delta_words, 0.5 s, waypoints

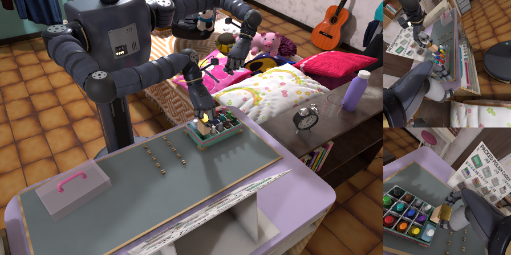R 65 694 793, -2 100 0, 52 1 -85, 41, tips 15 18 125, 24 74 125, 7 74 125, -10 43 56, -22 41 51. L 197 670 1093, 0 100 0, 54 0 84, 24, tips 15 -27 124, 24 -66 125, 6 -66 125, -10 -40 66, -21 -39 60. Base. Camera 831, 2 68 73, 100 -3 0

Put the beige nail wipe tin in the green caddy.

R down 48 near 1 tipaway 0 close 15t501509498i499494499m500496499r500500500l500500500 L right 0 open 1t500500500i500500500m500500500l500500500 B500500500
